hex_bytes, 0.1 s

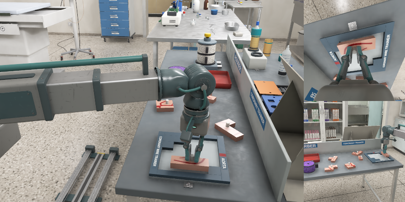R 113 476 616, 0 100 0, -94 0 33, 12. Base. Camera 537, 0 44 90, 100 1 0

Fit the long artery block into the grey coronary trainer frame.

804801814800800800FFF800800800
